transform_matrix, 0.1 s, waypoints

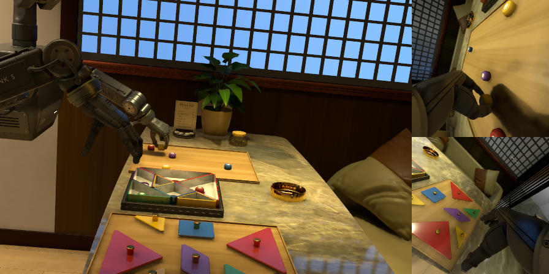R 365 -440 263, 0 0 -100, 100 0 0, 81, tips 13 -10 103, 18 89 104, 3 90 105, -11 90 102, -24 88 86. L 418 499 39, 14 40 -90, -94 34 0, 14, tips 13 -19 105, 13 -54 106, 6 -37 57, -8 -34 51, -17 -33 46. Base. Camera 504 -1380 539, 4 97 -23, 99 -2 10
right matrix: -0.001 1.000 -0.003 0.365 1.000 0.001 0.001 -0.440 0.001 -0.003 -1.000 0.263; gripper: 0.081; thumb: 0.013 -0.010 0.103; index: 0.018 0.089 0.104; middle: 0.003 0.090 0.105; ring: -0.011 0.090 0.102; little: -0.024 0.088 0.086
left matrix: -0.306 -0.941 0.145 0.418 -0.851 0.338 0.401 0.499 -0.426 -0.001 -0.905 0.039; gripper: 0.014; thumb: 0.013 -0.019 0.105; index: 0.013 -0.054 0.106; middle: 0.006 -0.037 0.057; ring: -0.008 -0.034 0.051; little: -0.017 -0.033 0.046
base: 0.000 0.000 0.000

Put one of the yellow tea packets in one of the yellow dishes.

right matrix: -0.001 1.000 -0.001 0.365 1.000 0.001 0.002 -0.442 0.002 -0.001 -1.000 0.263
left matrix: -0.306 -0.941 0.145 0.420 -0.851 0.339 0.401 0.493 -0.427 0.000 -0.904 0.063; gripper: 0.000; thumb: 0.013 -0.025 0.104; index: 0.013 -0.048 0.104; middle: 0.006 -0.037 0.055; ring: -0.008 -0.034 0.050; little: -0.017 -0.033 0.045
base: 0.000 -0.001 0.000
